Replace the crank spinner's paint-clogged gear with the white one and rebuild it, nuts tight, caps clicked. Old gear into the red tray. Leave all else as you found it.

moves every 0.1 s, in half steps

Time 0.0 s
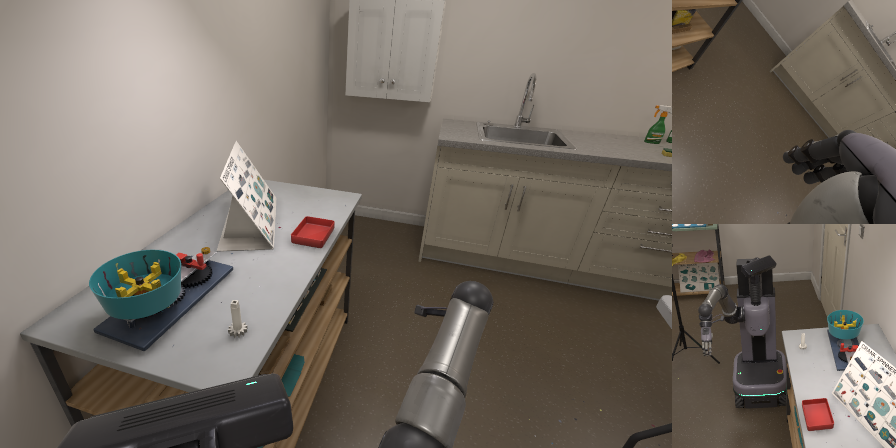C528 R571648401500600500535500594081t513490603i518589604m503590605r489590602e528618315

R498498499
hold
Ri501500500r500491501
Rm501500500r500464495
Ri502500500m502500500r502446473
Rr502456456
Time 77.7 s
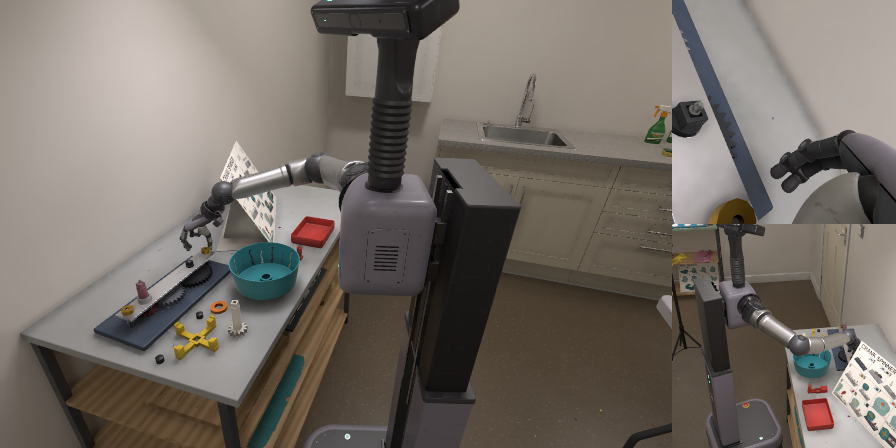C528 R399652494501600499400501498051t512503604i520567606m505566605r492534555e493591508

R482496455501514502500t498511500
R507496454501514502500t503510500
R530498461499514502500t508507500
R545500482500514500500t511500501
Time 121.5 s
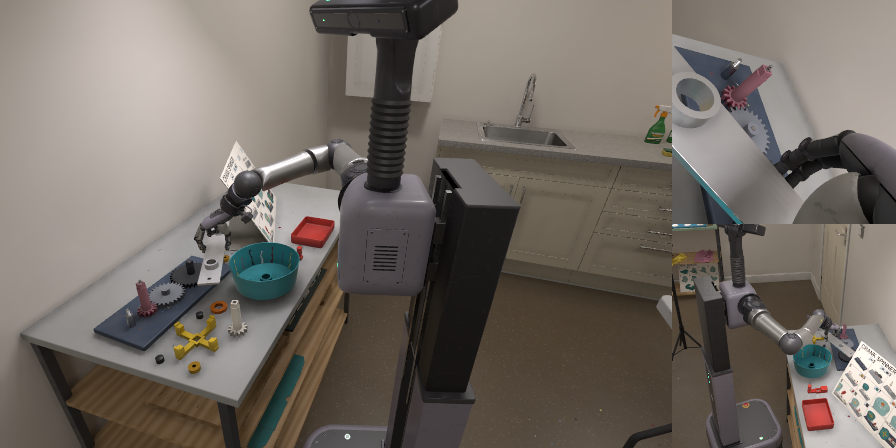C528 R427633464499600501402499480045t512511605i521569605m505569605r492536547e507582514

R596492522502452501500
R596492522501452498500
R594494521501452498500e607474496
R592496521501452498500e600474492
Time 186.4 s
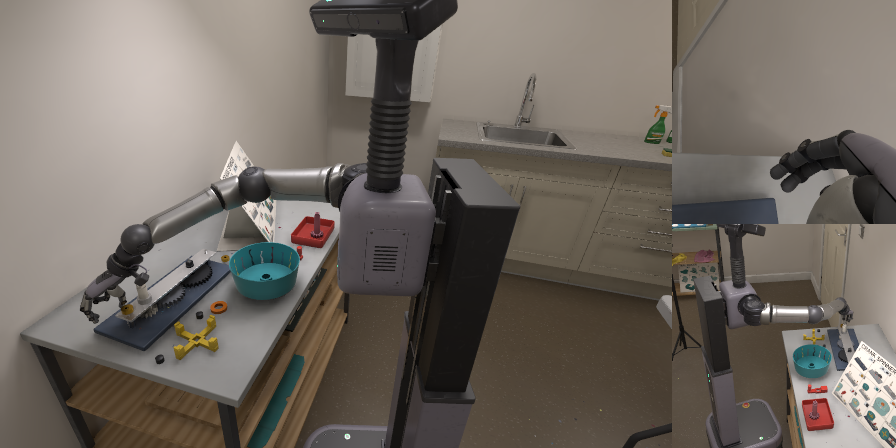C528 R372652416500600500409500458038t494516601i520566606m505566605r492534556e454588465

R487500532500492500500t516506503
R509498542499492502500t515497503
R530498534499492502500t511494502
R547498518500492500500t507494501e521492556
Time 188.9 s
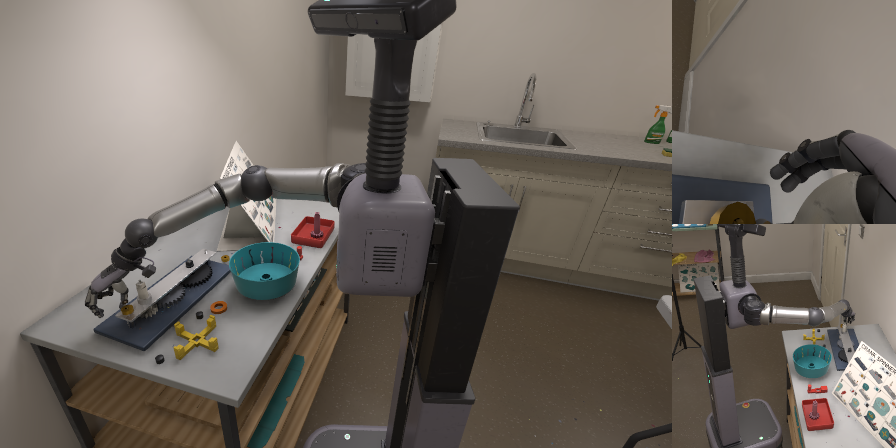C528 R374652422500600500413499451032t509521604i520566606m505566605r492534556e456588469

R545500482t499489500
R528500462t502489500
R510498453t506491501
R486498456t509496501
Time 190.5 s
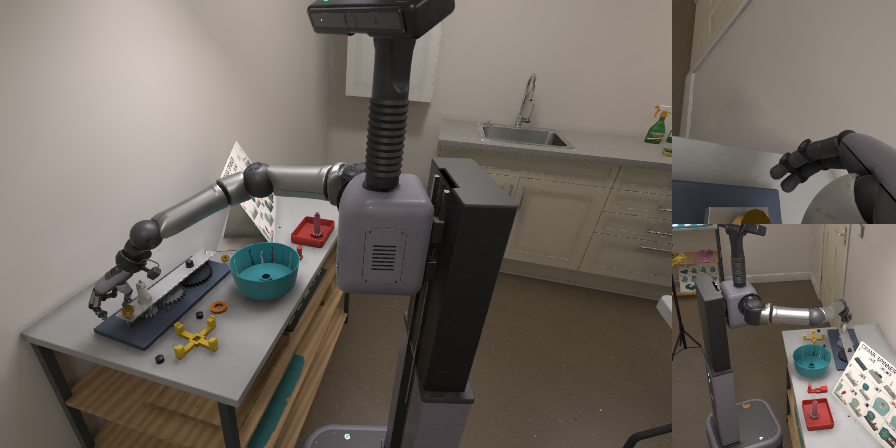C528 R376651418499600500413499451035t496518601i520566606m505566605r492534556e456587472

R480506463t512476503
R469510485t519485502
R464510508t523496502
R478510527t525504502
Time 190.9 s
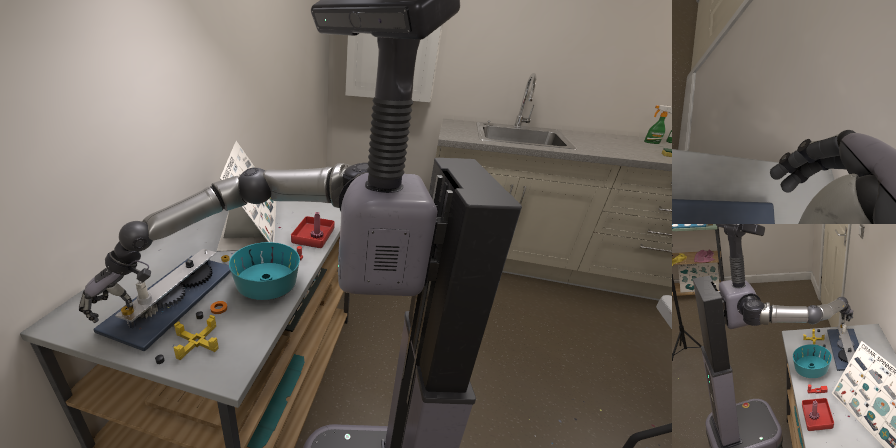C528 R372651417500600501413500451060t506494603i520566606m505566605r492534556e454588465

R494510536t522510502
R516512532t517515501
R535514523t511516500e519500556
R549514510t506516499
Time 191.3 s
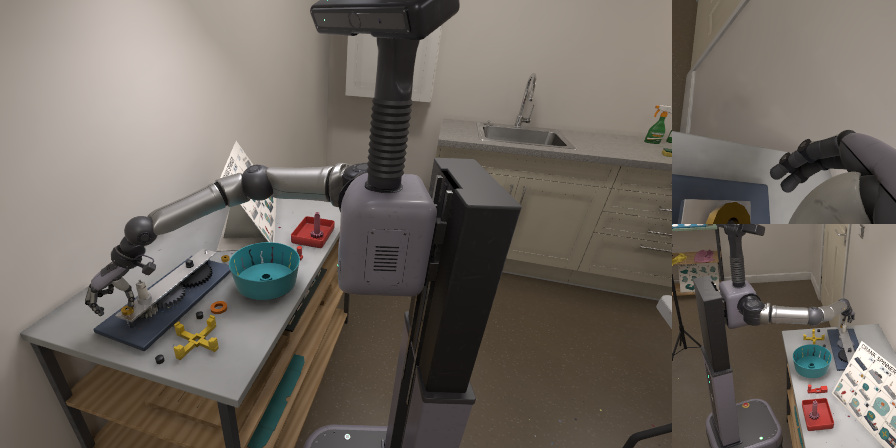C528 R374650422500600500413500451047t521507604i520566606m505566605r492534556e456588469

R556514500t504513499
R547514495t503507500
Rt501501501
Rt497497502
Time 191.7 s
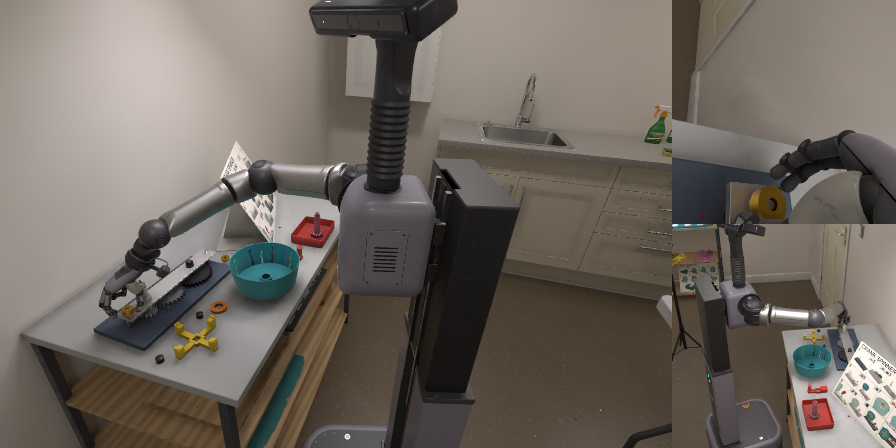C528 R381652422500600500413500451037t523517604i520566606m505566605r492534556e458587476

Rt491496501
Rt491496501
Rt493497500
Rt497498500
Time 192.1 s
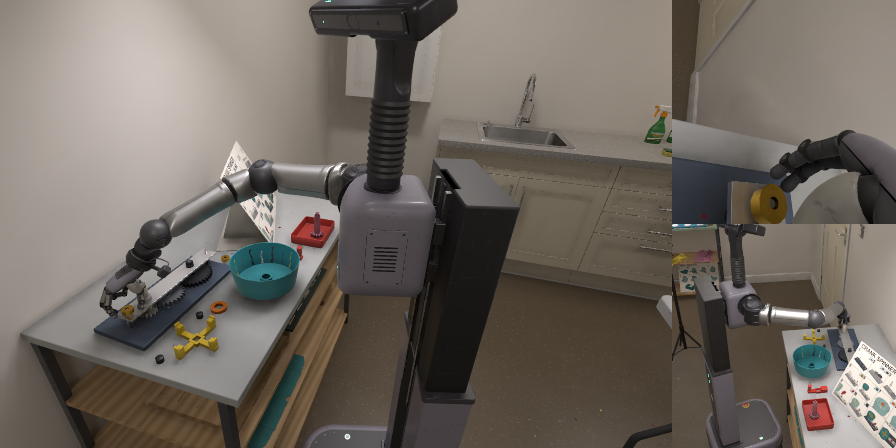C528 R381652422500600500413500451041t513513605i520566606m505566605r492534556e458586476

R501498498
R495498488
R488498478
R478498460
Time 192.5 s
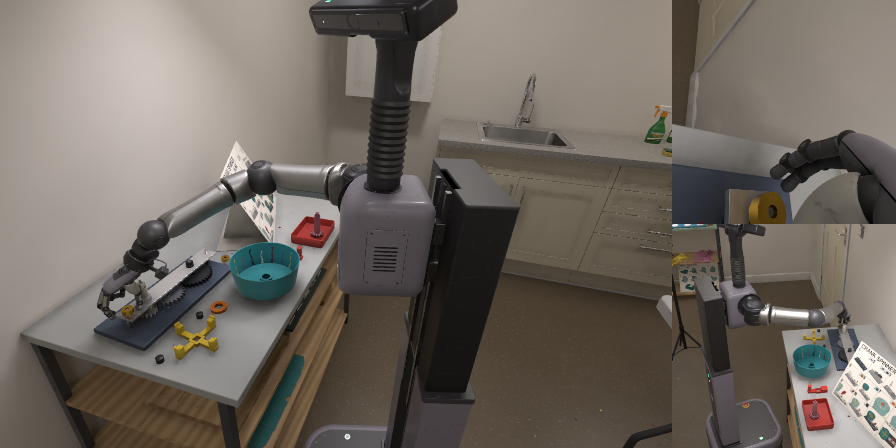C528 R380652420500600500413500451041t513512605i520566606m505566605r492534556e458587475

R472498452
R464498452
R460498459
R483498472t499508500
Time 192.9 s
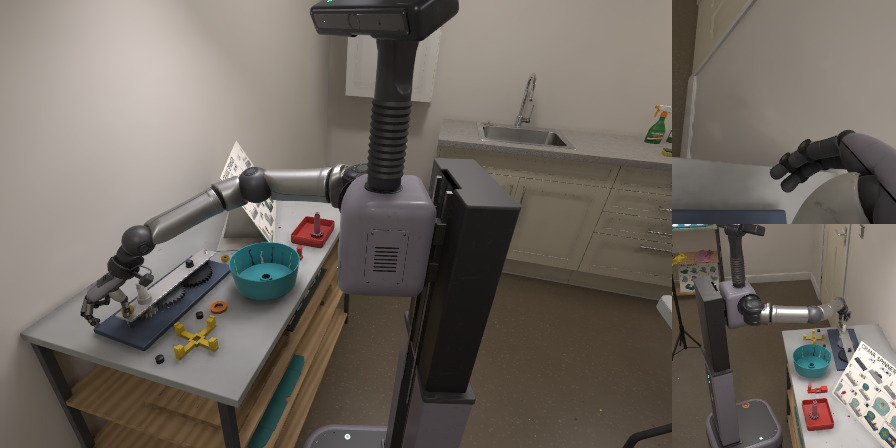C528 R374652413500600500413500451044t514510605i520566606m505566605r492534556e454588466

R518500489t498507500e503498511
R547498510t499502500
R554498530
R538498547t500499500
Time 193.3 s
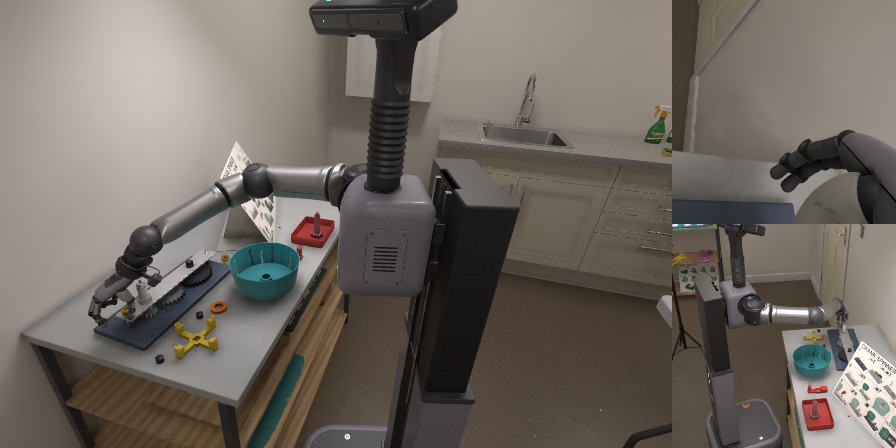C528 R380652415499600500413499451041t513513605i520566606m505566605r492534556e456587470

R517500555t500499500
R504498543
R501498525
hold
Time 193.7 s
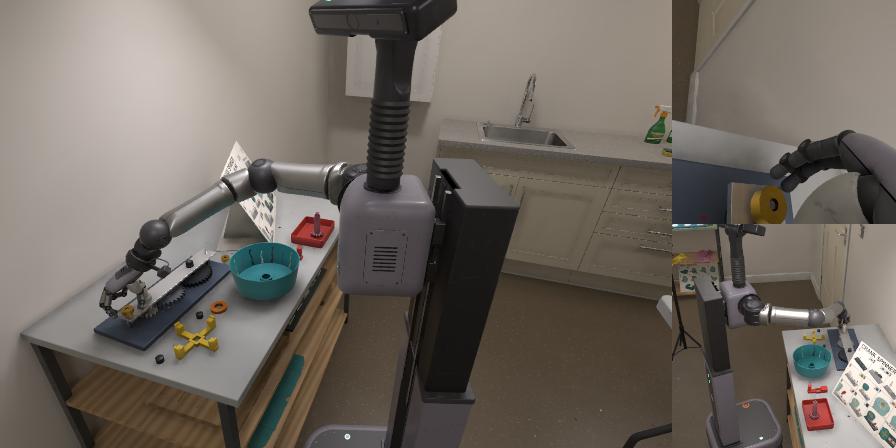C528 R381652422500600500413499451041t512512605i520566606m505566605r492534556e458586476

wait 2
Rt500503500i500497500m500497500
R502496499t500506499i500496499m500497499r500500499
Rt500503500i500496500m500497500r500499500
Rt500505500i500494500m500495500
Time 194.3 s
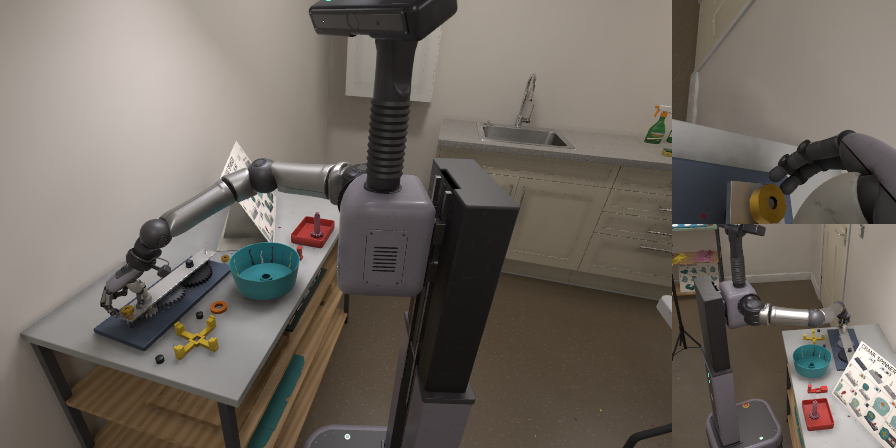C528 R381652422500600500413500451034t513516604i520563605m505564605r492534555e458586476

hold
Rt500504500i500494500m500495500
Rt500504500i500494500m500495500
Rt500504500i500494500m500495500
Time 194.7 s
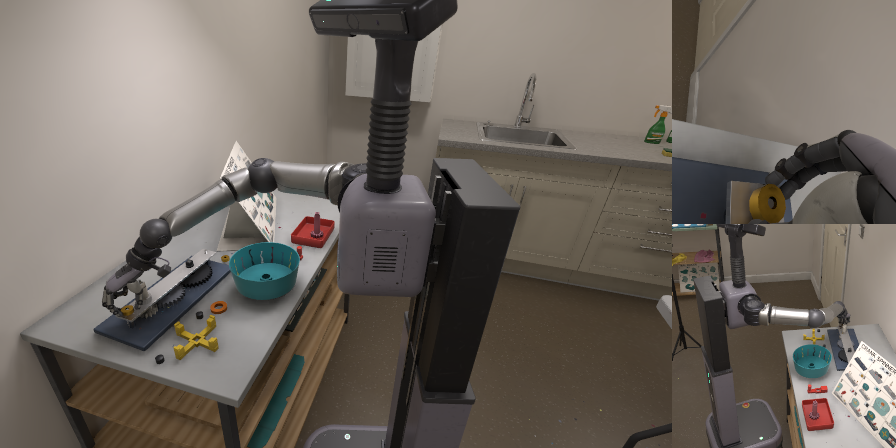C528 R381652422500600500413500451025t513520605i520557606m505558605r492533556e458585476

Rt500504500i500499500m500495500
Rt500500499m500497500
Rt501511497i499492498m500496498r500501499
Rt502520493i498487496m500491496r500500497
Ri498487496
R503498497500504500500t502519494r500500498e500506500
R503498497501532498500r500500498e501504498
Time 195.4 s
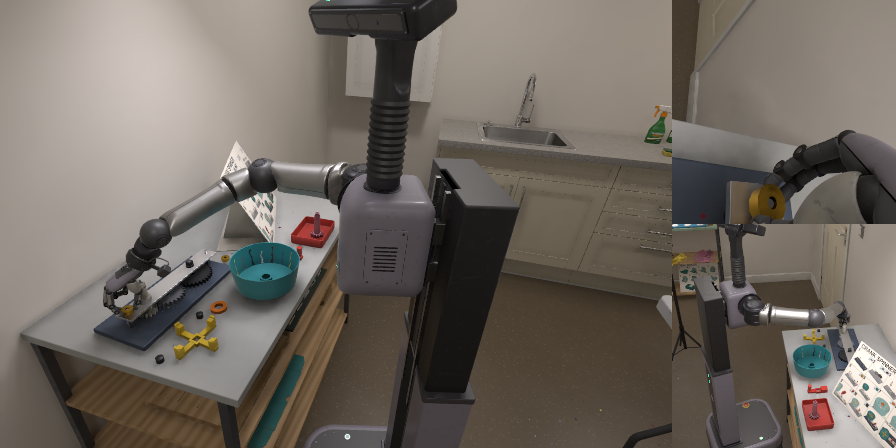C528 R381652422500600500413500452019t512524604i520555606m506555605r492534553e458586476

R503498497501564498500r500500498
R502498499502592501500t504521493i498486496m499490496r500500498e488498476
R502498499501608502500t505523492i498485495m499488495r500500498
R502498499501614502500t506526490i497484494m499487494r500500498
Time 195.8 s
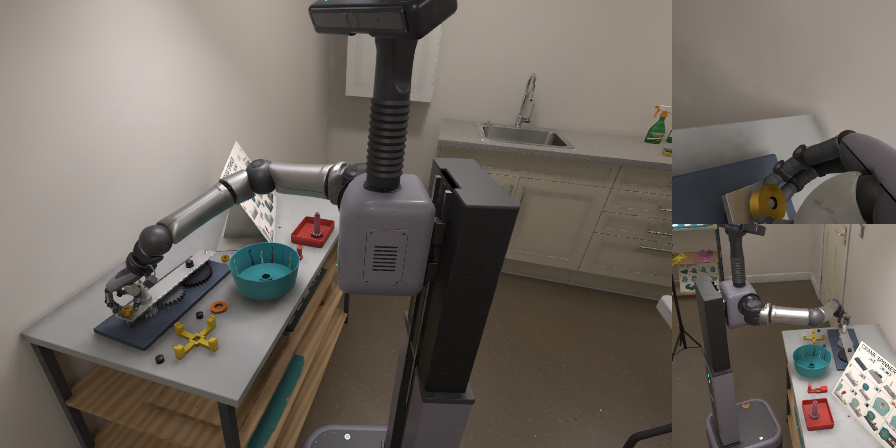C528 R381652422501600500400501492018t511524604i521555606m505555605r492534550e457586473

R501498498501616502500r500500498
R501498498501618502500r500501498e473514413
R502498499501616502500t505522492i498486496m500489496
R502498499501588502500t502510498i500494499m500496499r500500501
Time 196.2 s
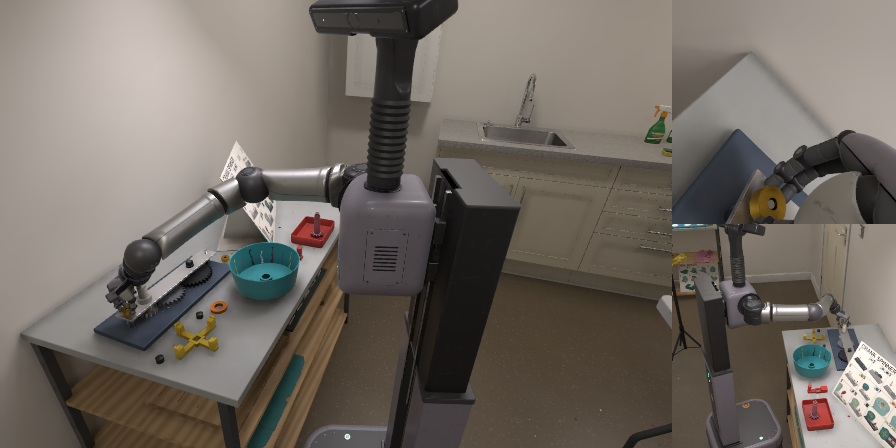C528 R381652422500600500416500554018t510524604i520554605m505554605r492535548e453587461

R504498499502552501500t502500500i500501500m500501500
Rt503498500i500503500m499501500
R504498501500506500500t503497500i499504500m499502500
Rt502497500i499504500m500503500
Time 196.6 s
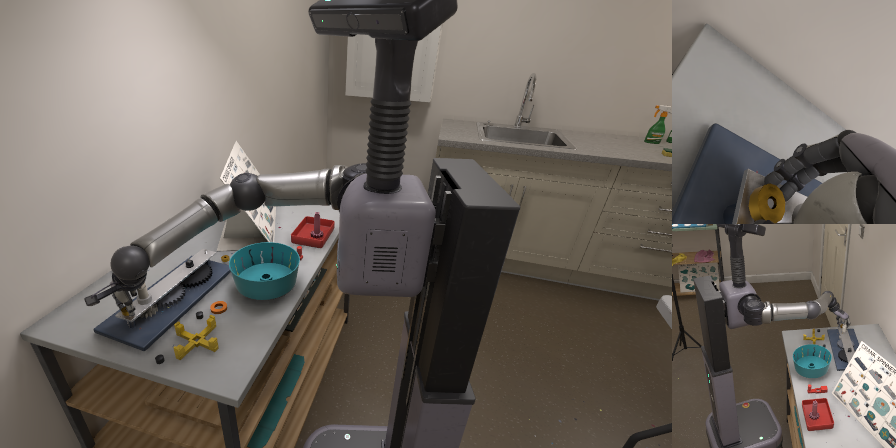C528 R381652422500600500430500572024t510521604i520557606m505557605r492534549e452588455

Rt502492500i499509499m500508499r500500502
Rt501494500r500500504
Rt501495500i500505500m500505500r500500505
hold
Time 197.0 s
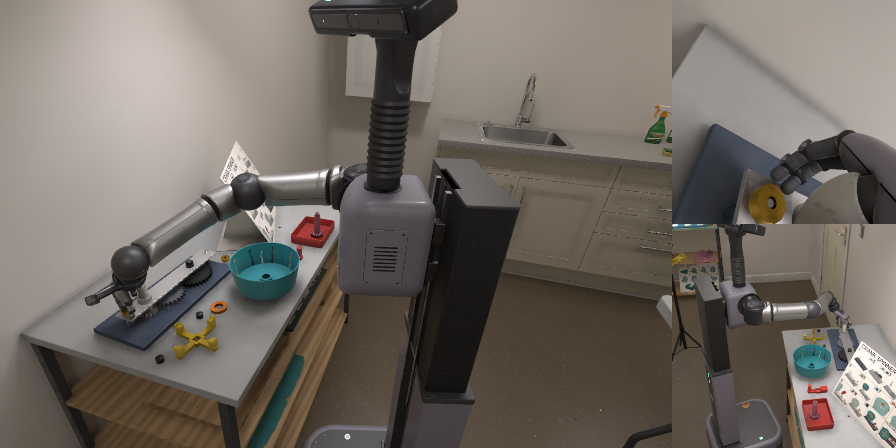C528 R381652422500600500430500571038t512515604i519565605m505564605r492534553e452588455

hold
Rr500500501
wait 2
R502468501
R506438508500496500500t501498500i500501499m500502500e502470528
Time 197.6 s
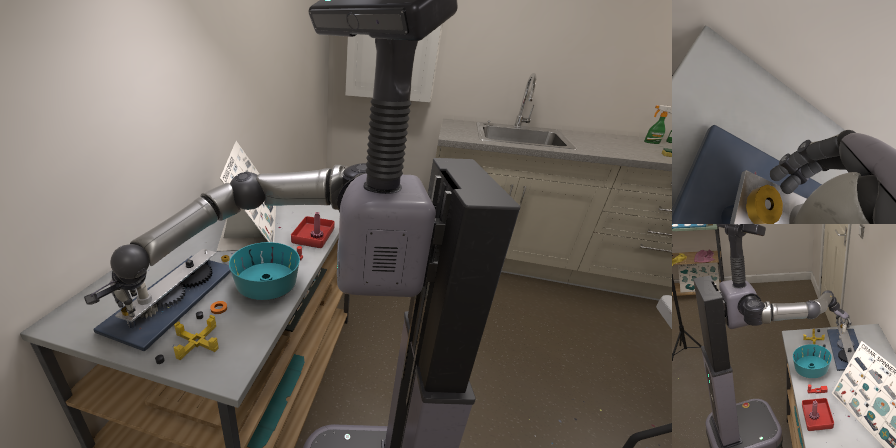C528 R381650422500600500430500571039t512514604i519565606m505565605r492534555e452587455

R516412530500492500500e509460561
R529412557500486500500i500501500
R543438588500484500500
R551468609500482500500
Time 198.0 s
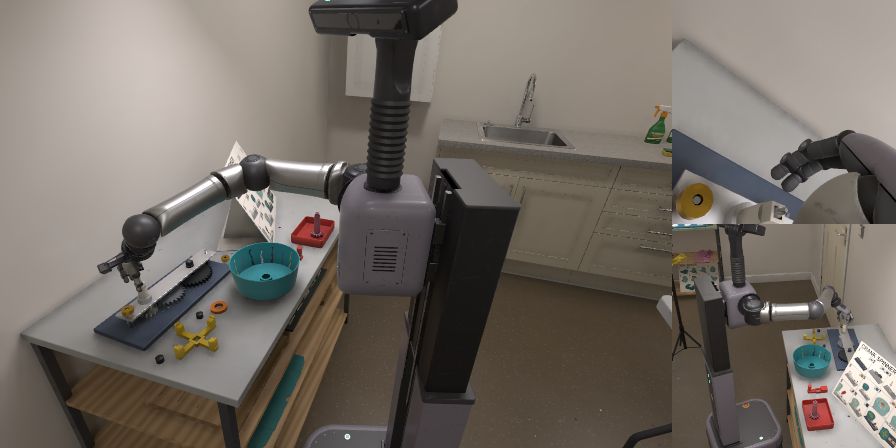C528 R385637432499600500425499566042t513512604i520566605m505567605r492534555e455581468

R558496621500482500500
R560508624501482498500e574498624
R560516622501484498500
R560518622501484498500
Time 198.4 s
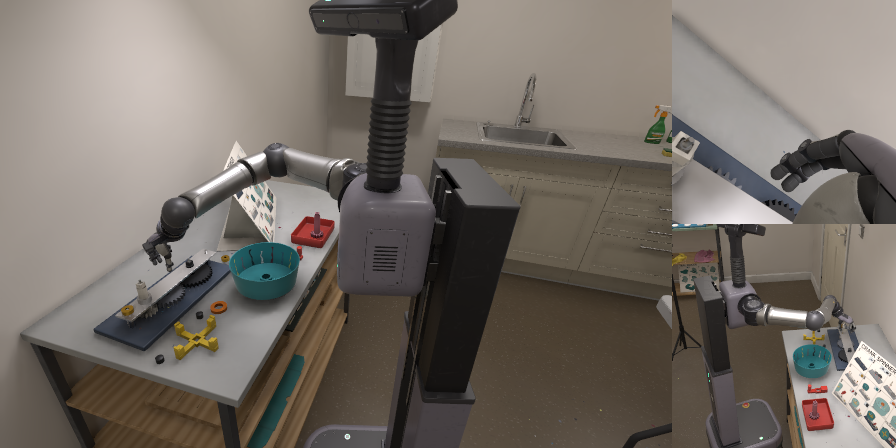C528 R395639452500600500419500558042t513512604i520566605m505567605r492534555e466579489

R560518624500484500500
R560518624500484500500
R560516624500484500500
R560518622500484500500
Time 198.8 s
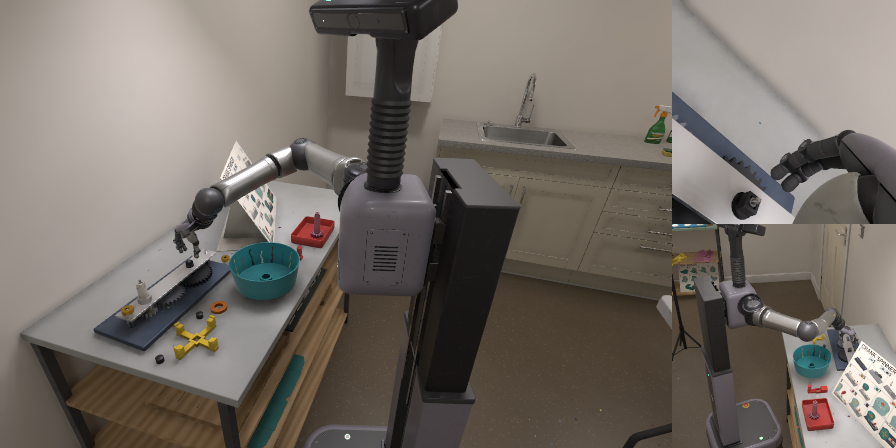C528 R403642470499600500414500551042t513512604i520566605m505567605r492534555e482579503

R560518622500482500500
R558520621500482500500
R555532618500482500500
R551546609500484500500
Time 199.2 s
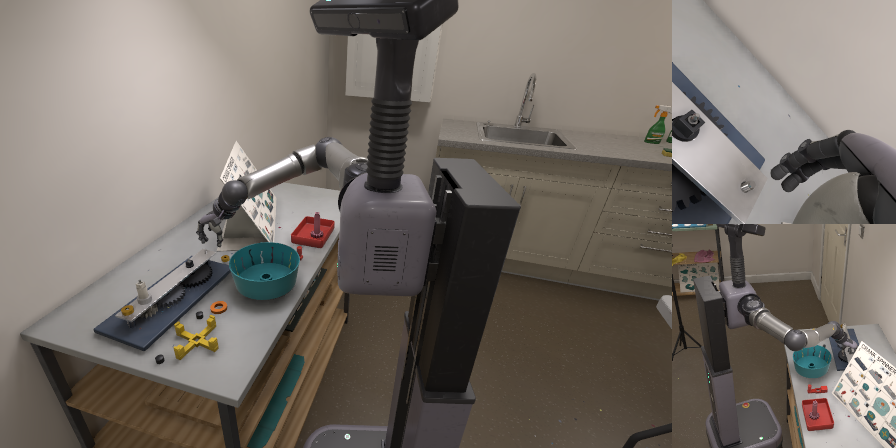C528 R413646493499600500409500541042t513512604i520566605m505567605r492534555e500580512

R539566580501486498500
R525574551502490501500
R512558524502492501500
hold
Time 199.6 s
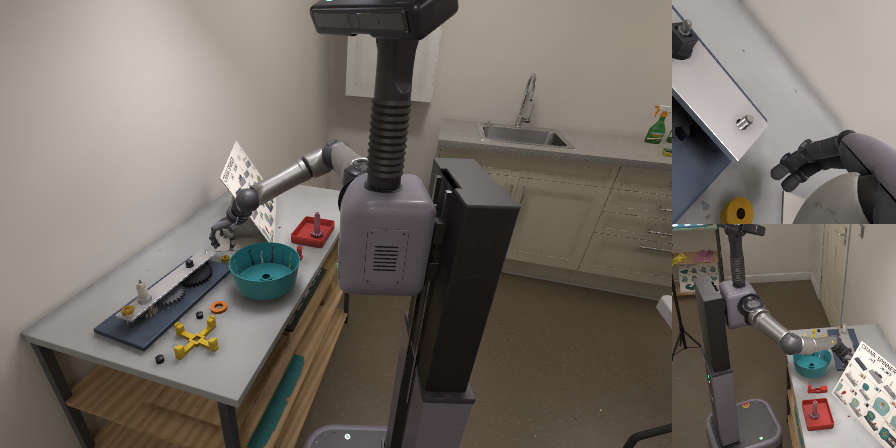C528 R417657502499600500406500535042t513512604i520566605m505567605r492534555e506582513

R502510501500498500500
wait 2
R501498498
R501508498
R499524498
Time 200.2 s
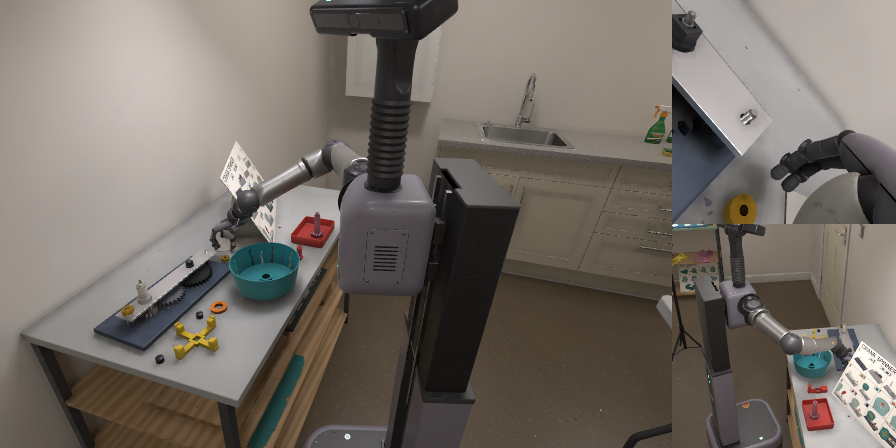C528 R418658502500600500406500535042t513512604i520566605m505567605r492534555e506582513

R499540496
R499548496e481518492
R501542498e485516496
hold
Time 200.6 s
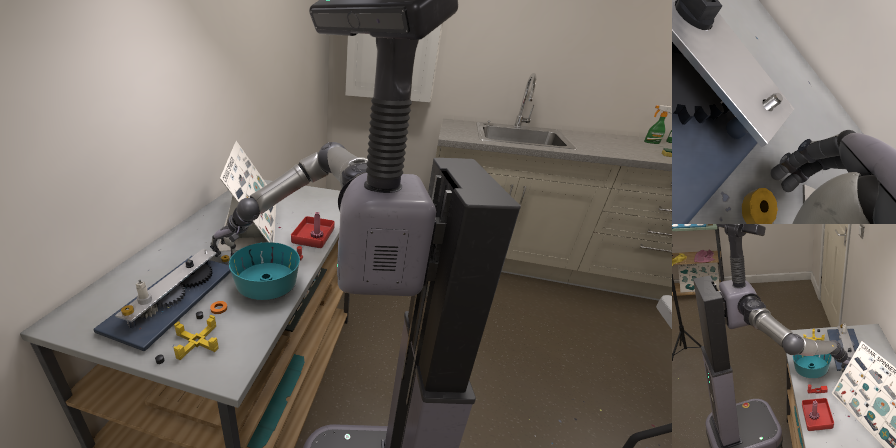C528 R417665501500600500406500535042t513512604i520566605m505567605r492534555e503584513

R501510498
hold
Rt500505500i500495500m500495500
hold
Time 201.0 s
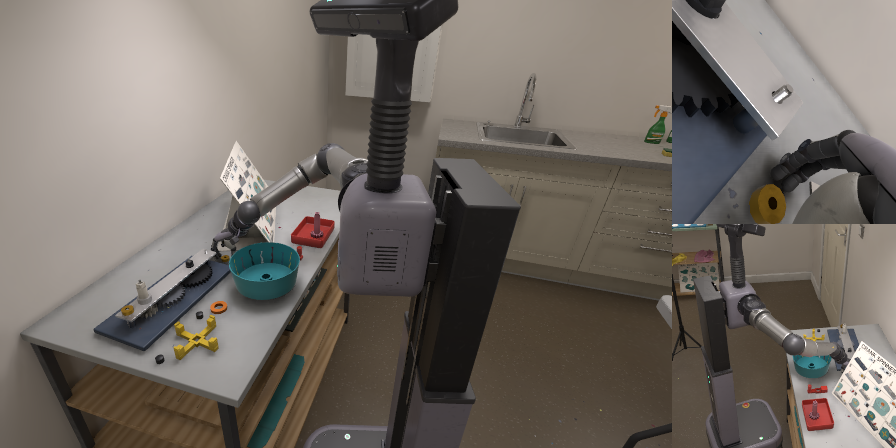C528 R417666502500600500406500535042t513512604i520566605m505567605r492534555e502585512

Rt500505500i500495500m500495500
Rt500504500i500495500m500495500
Rt500504500i500495500m500495500
Ri500495500m500495500
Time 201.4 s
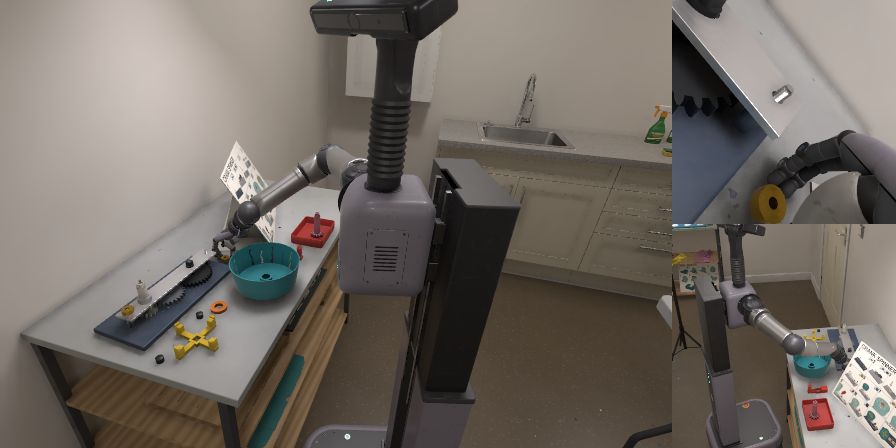C528 R417666501500600500406500535028t513518604i519559606m505559605r492534555e502585512

Rt499504500i500494500m500495500
Ri500494500m500495500
Rt500504500i500494500m500495500
Rt500502500i500498500m500499500
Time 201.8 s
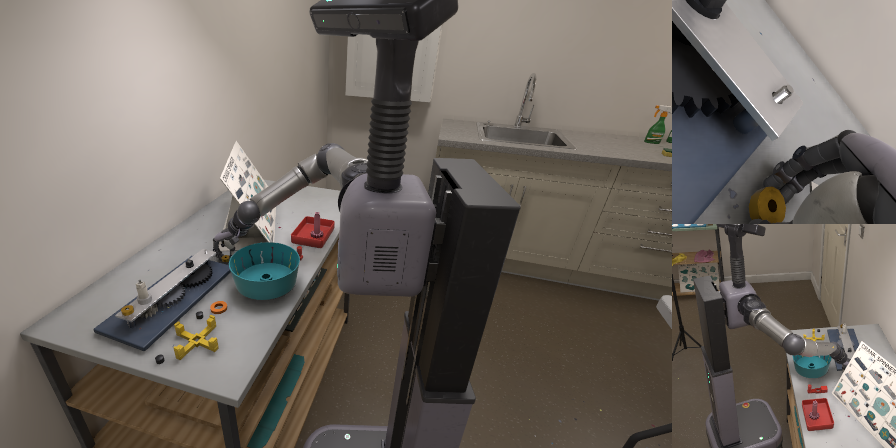C528 R417666501500600500406500535022t512520605i520554606m505554606r492534555e502585512

Rt501507499i500497499m500498499r500500499
Rt501512497i499495498m500496498r500500497
Rt502514496i499494497m500495497
Rt502515496i499492497m500493497
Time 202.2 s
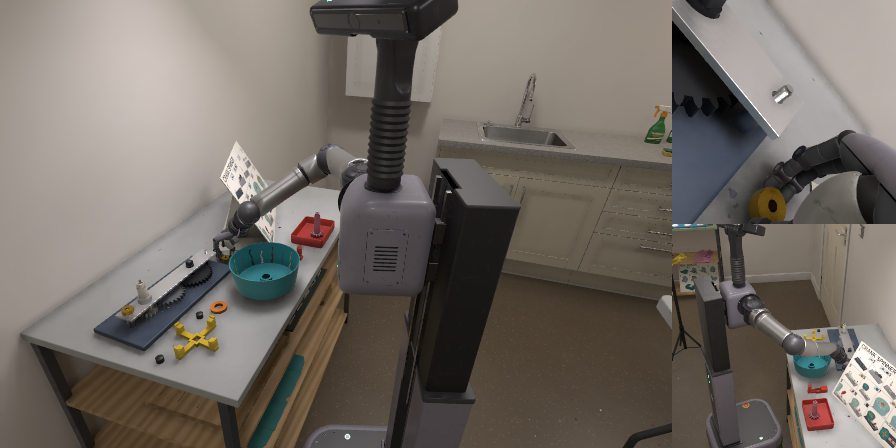C528 R418666501500600500406500535020t513522604i520553606m505554605r492534553e502585512

Rt501514497i499492498r500500498
Rt501513497r500500498
Rr500500498
hold
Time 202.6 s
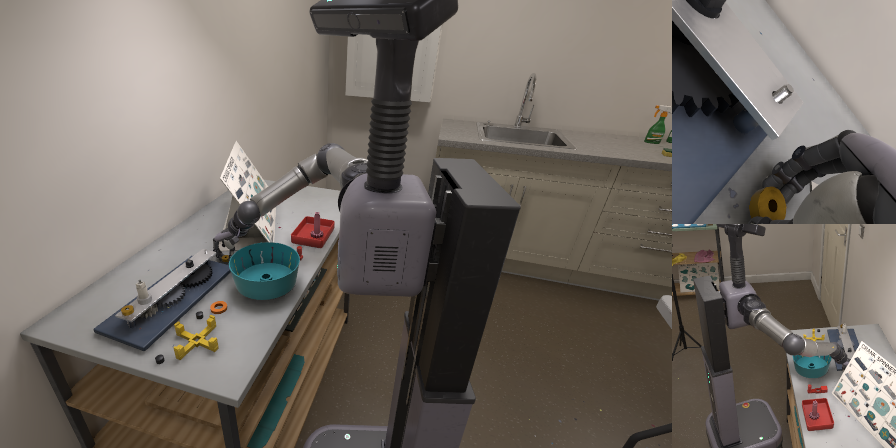C528 R417666501500600500406500535019t513522604i520553606m505554605r492534551e502585512

Rr500500498
hold
R500498500
Rr500501498
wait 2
R499468498500496500500
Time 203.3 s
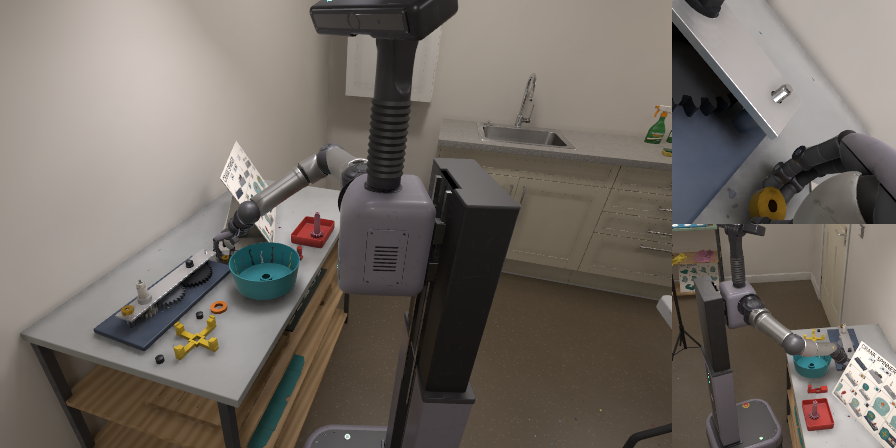C528 R417666502500600500406500535019t513522604i520553606m505554605r492535547e502585512

R495438494500488500500t502514496r500501500
R488414484500476500500
R481406473500464500500
R471410462500456500500
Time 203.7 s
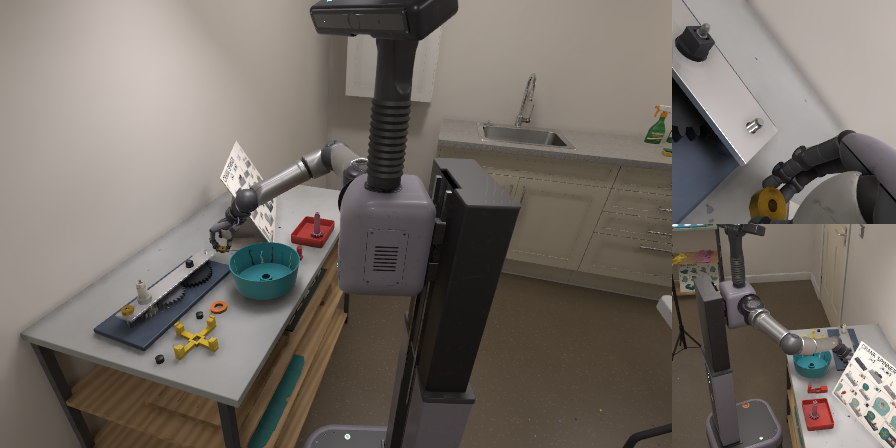C528 R416655500500600500403500525019t513522604i520553606m505554605r492536547e506582513

R465414456500452500500
R462420453500452500500
R462430453500452500500
R471466464500460500500
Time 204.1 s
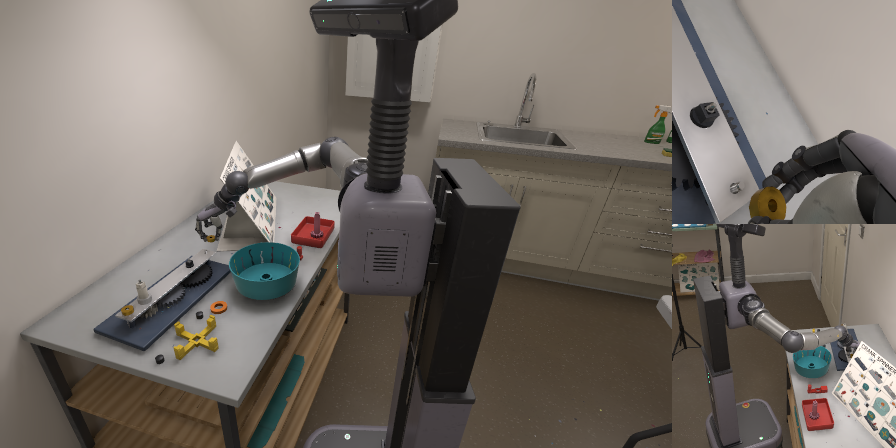C528 R410642493500600500400500498019t513522604i520553606m505554605r492536547e503580513

R480500475502470501500
R491516487502482501500
hold
hold
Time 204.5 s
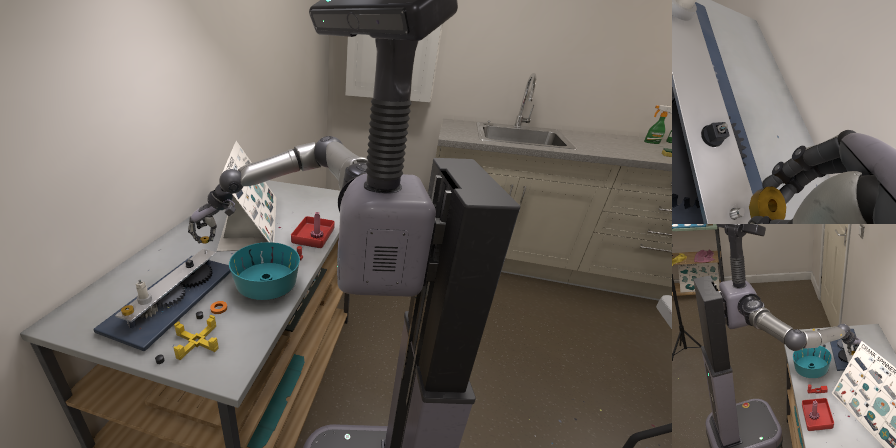C528 R407643490500600500401500485019t513522604i520553606m505554605r492536547e500579512

R501500498
hold
hold
R501508498498500499500
R501518496496500499500
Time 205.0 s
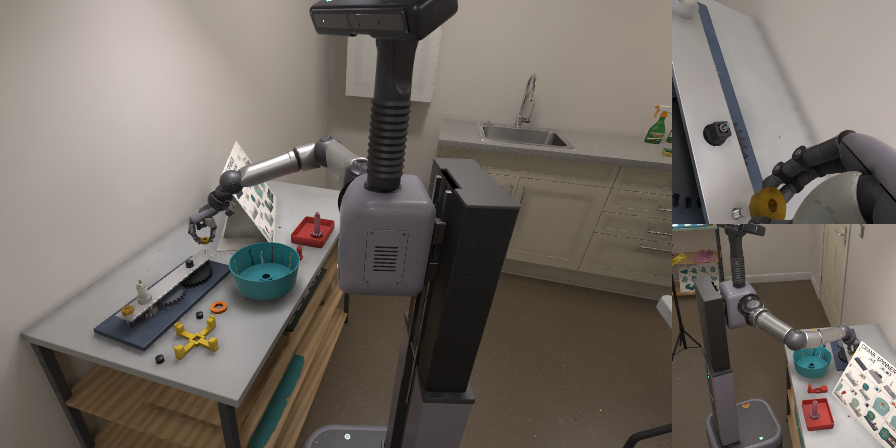C528 R407644490500600500401500484019t513522604i520553606m505554605r492536547e500580512

R502528494
R499530496496500499500
R497526497
R494518500
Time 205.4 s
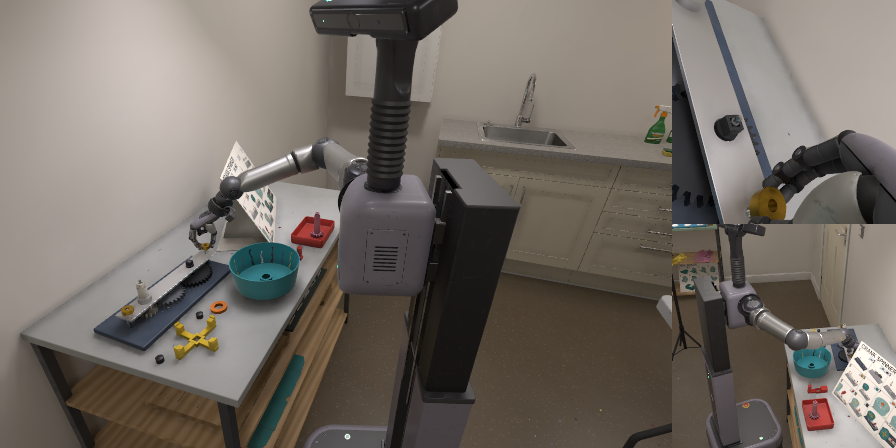C528 R407648490501600498401500484019t513522604i520553606m505554605r492536547e498580511

R496512499
hold
R503504497
Rm500494498
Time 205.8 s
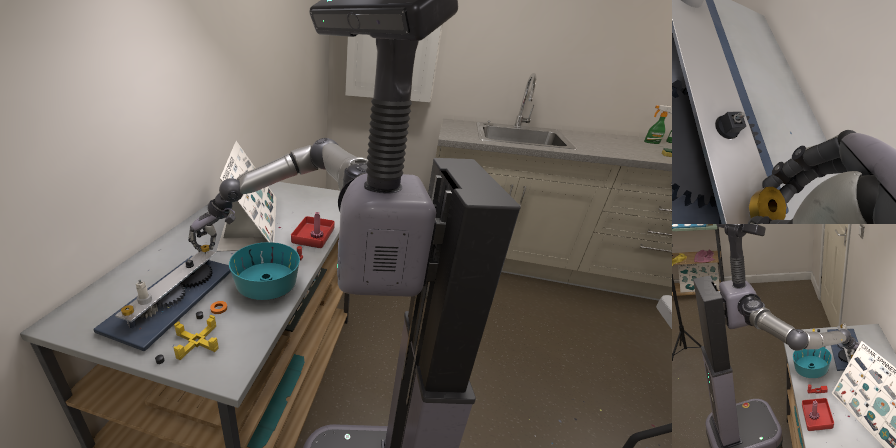C528 R407650490501600498401500484019t513522604i520553606m505554605r492536547e497581511

hold
hold
R501502498502500501500t502517495i498490497m499493498
R501504498504504501500t503525491i498486495m499488496
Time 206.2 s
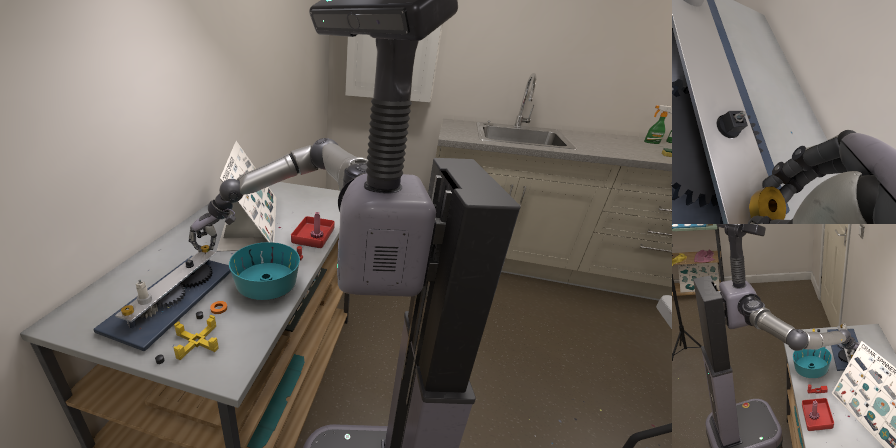C528 R407650490501600498401500484019t513522604i520553606m505554605r492536547e498581511

R503506497504530501500t504528489i497485494m499487495
R503502497502558499500t504529488i497484494m500486494
R501500496502584501500
R501500498502606501500t504528489
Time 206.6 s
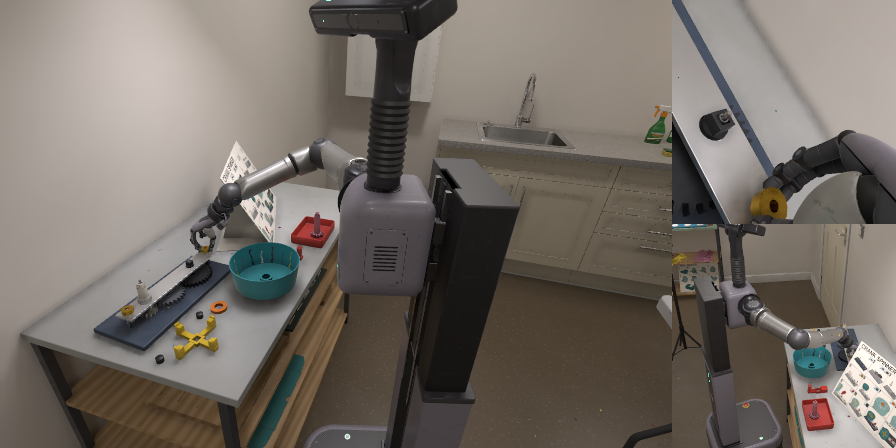C528 R407651490501600499401501516017t512523604i519552606m506554605r492536547e497580511

R501498498501614502500t503520493i499488496m499490496
R501498498501586502500t501506499i500497499m499497499
R503498497501550502500t500499500i500501500m499501500
Rt501498500i499503500m500502500
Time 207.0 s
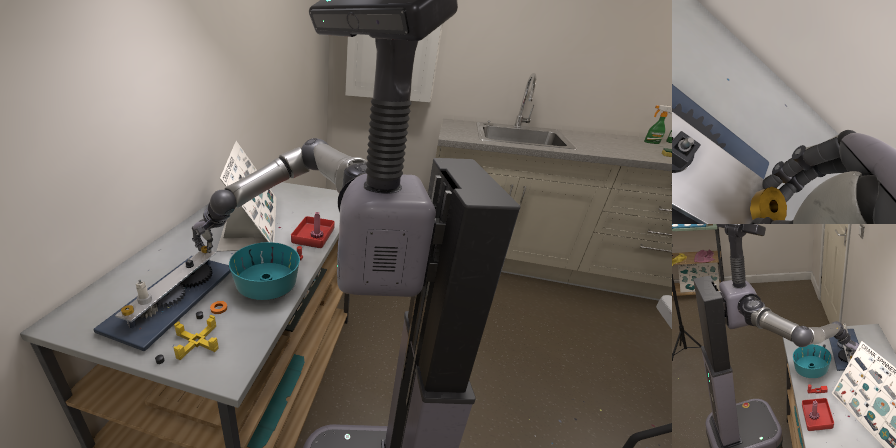C528 R407651490499600500418500557021t511521604i520554606m505556606r492536547e491580508

Rt501497500i499503500m500503500e502512499
Rt501496500i499505500m500504500
Rt500490500i500514499m500511499r500499504
R500498500t500492500i500512499
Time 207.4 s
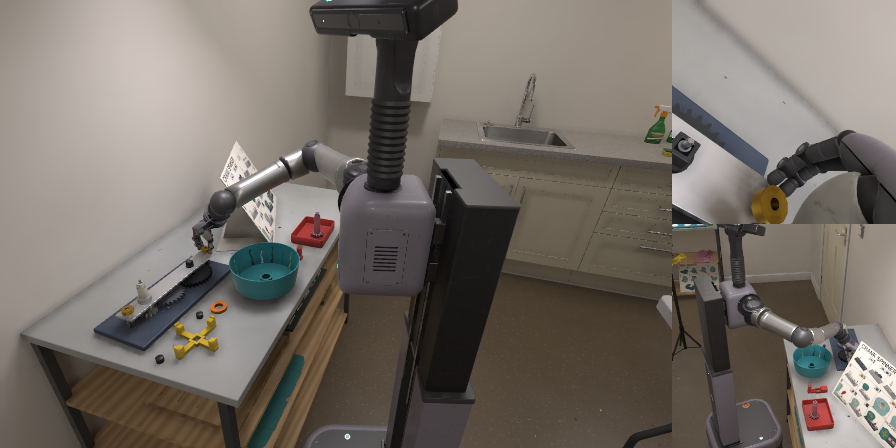C528 R407651490499600500419500558036t512515604i520563606m506564605r492535549e491582508

Rt500495500i500507499m500506499r500499505
Ri500501500m500501500r500499504
R497500497500498500500r500499504
R485500500500494500500
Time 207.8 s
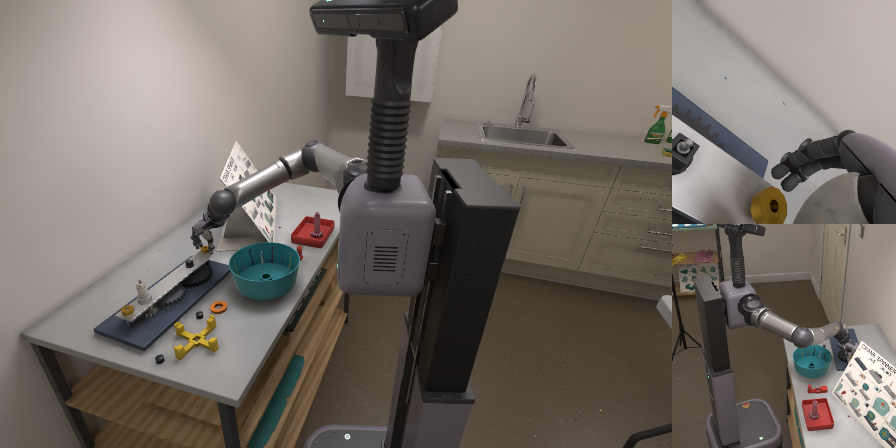C528 R407651490500600500419500558042t512512604i520567605m506567605r492534554e491582508

R472502502500490500500
R458502502500488500500
R453500503500488500500
R457498512500486500500
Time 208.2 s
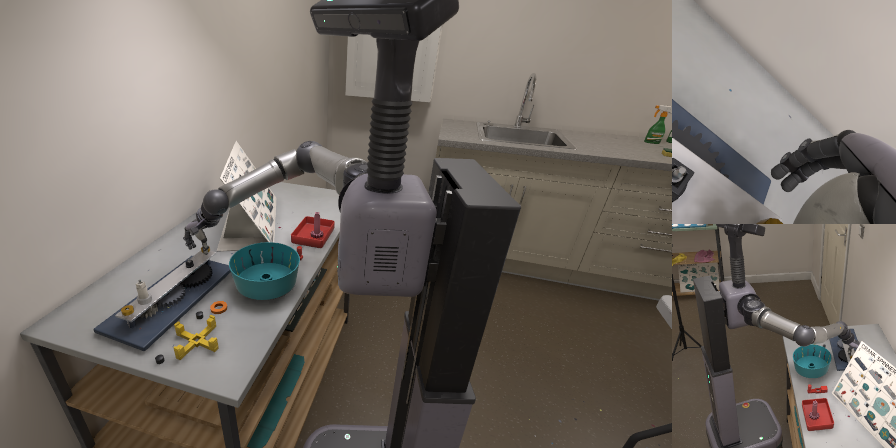C528 R400651490500600500415500553047t513507604i520567605m506567605r492534555e487582506

R465498527500486500500t501505500
R484500539502486501500t499507500
R506500543502486501500t497508500
R532500534502486501500t494507500
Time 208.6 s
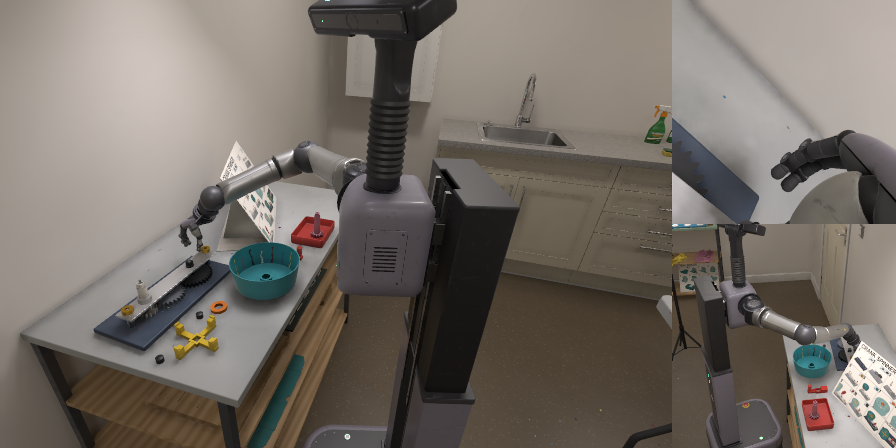C528 R397651495500600500411500546038t518516604i520567605m506567605r492534555e486582506

R546500515500486500500t491502500
R547500489500486500500t492497500
R537500465500486500500t494493500
R514500452500486500500t498491500
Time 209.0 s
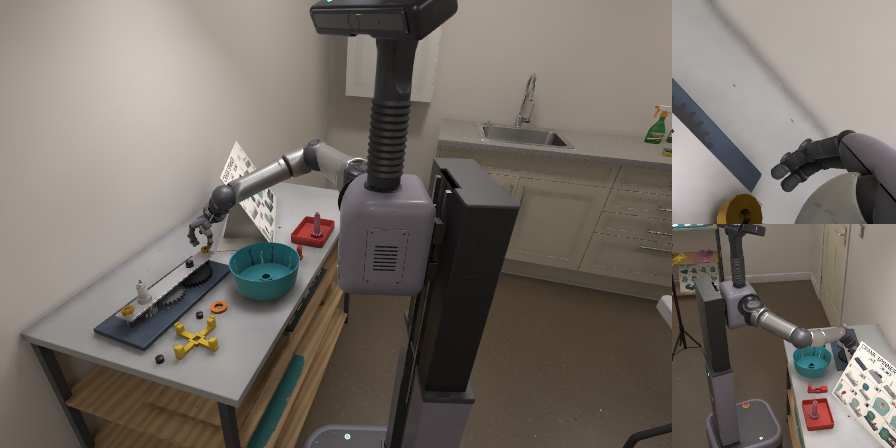C528 R404651495500600500408500539036t507519604i520567605m506567605r492534555e492581509

R492498450500486500500t501490500
R470498460500484500500t505492501
R457498475499484502500t508496501e469504485
R454498499499486502500t510502501e477506487
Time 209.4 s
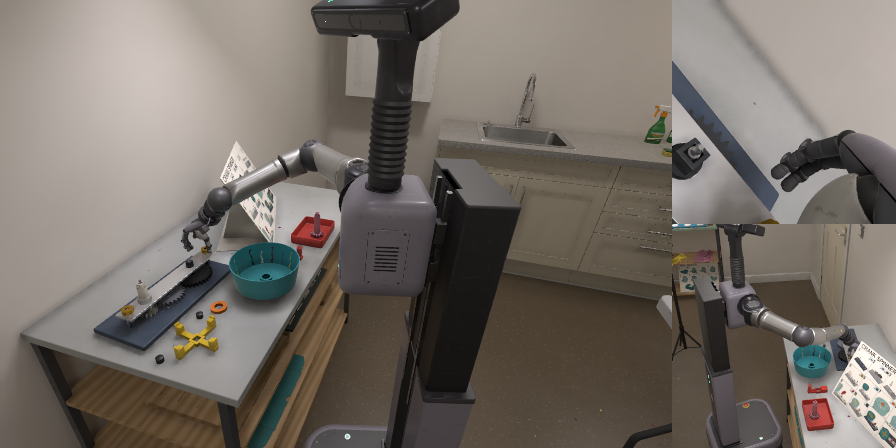C528 R400652489500600500405500530053t509501604i520567605m506567605r492534555e489581508

R463498520499486502500t509508501
R481498538500486500500t504512500
R504498543500486500500t499513500
R529498536500486500500t495512500
